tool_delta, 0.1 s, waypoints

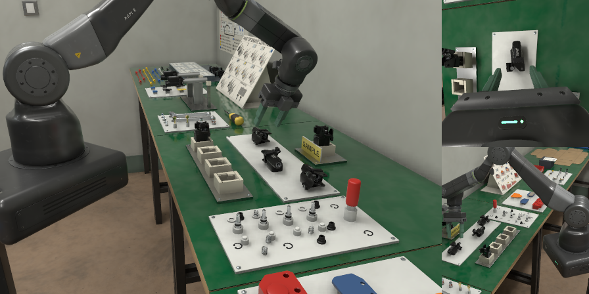R 138 330 1082, -30 89 33, 91 16 38, 61. Base. Camera 406, 0 35 94, 100 0 0

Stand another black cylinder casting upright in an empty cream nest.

R500501528501500501500 B500500500
